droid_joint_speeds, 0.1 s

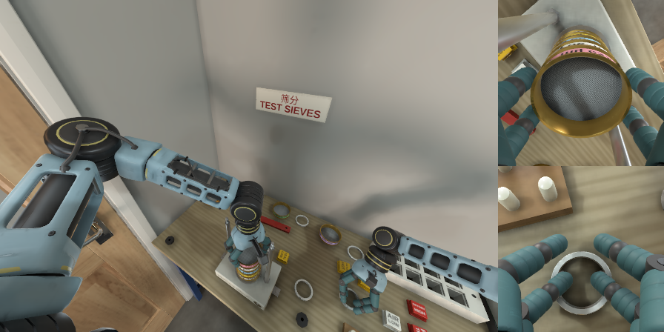R joints 75 50 -112 81 119 -76 -39, 363 -241 26, -53 31 -79, 51 86 0, 20, tips 18 -18 131, 19 18 131, -19 16 130, -19 -15 130. L joints 109 32 -118 121 95 -67 33, 365 84 162, 0 0 -100, -63 78 0, 70, tips 19 43 131, 19 -43 131, -19 -43 131, -19 44 131. Torso joints 747. Base. Camera 138 21 661, 77 20 -61, 25 -97 0

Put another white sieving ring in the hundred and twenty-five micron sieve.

[0.00, 0.00, 0.00, 0.00, 0.00, 0.00, 0.00, 0.76, 0.000, 0.000, 0.000, 0.000, 0.000, 0.000, 0.000, 0.018, 0.004, 0.000, 0.000, 0.000, 0.00, 0.00, 0.00, 0.00, 0.00, 0.00, 0.00, 0.32, -0.001, 0.025, 0.000, 0.000, -0.027, 0.002, 0.000, -0.028, 0.002, 0.000, 0.026, 0.001, 0.000, 0.000, 0.000, 0.00]
